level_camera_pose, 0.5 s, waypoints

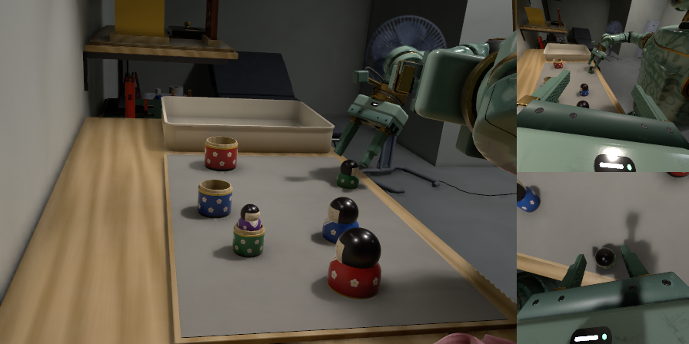R 214 290 1001, -47 82 -32, -58 -2 81, 62. L 193 68 463, 16 13 98, 98 9 -17, 110. Camera 367, 2 32 95, 100 -7 0
R554572500453582468442498581062 L548517366516513598598509483110

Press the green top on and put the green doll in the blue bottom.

R553578500453582468442498581062
